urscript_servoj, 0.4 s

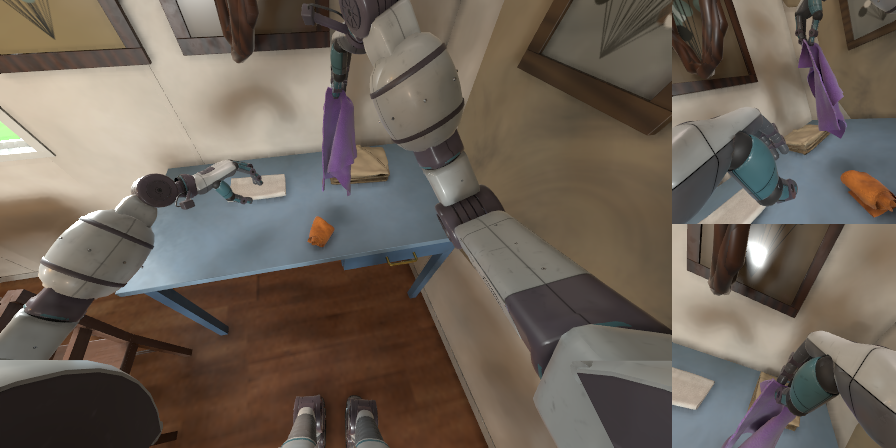R joints 65 12 -32 104 22 -103 41, 749 -3 1292, 17 14 -98, 99 0 17, 3, tips 25 50 152, 29 74 155, 6 71 154. L joints 16 50 -10 109 83 -41 -13, 640 276 1032, 25 -49 -83, -80 38 -46, 46, tips 21 -25 153, 30 -91 155, 6 -91 155. Torso joints 568. Base. Head 0 52. Camera 102 0 1541, 61 0 -79, 0 -100 0
servoj([1.1355, 0.2148, -0.5527, 1.8143, 0.3923, -1.7929, 0.7150]) # right
rq_move(250) # right
set_thumb([0.025, 0.050, 0.152]) # right
set_index([0.029, 0.074, 0.155]) # right
set_middle([0.006, 0.071, 0.154]) # right
servoj([0.2773, 0.8807, -0.1776, 1.8983, 1.4476, -0.7170, -0.2243]) # left
rq_move(157) # left
set_thumb([0.021, -0.025, 0.153]) # left
set_index([0.030, -0.091, 0.155]) # left
set_middle([0.006, -0.091, 0.155]) # left
set_torso([0.568])
set_base([0.000, 0.000, 0.0000])
set_head([0.0011, 0.9085])

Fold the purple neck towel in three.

servoj([1.1359, 0.2137, -0.5541, 1.8150, 0.3912, -1.7936, 0.7154]) # right
rq_move(255) # right
set_thumb([0.024, 0.062, 0.147]) # right
set_index([0.029, 0.060, 0.150]) # right
set_middle([0.006, 0.067, 0.152]) # right
servoj([0.2747, 0.8816, -0.1753, 1.8987, 1.4506, -0.7158, -0.2267]) # left
set_thumb([0.021, -0.026, 0.153]) # left
set_base([0.000, 0.001, 0.0007])
set_head([0.0031, 0.9085])
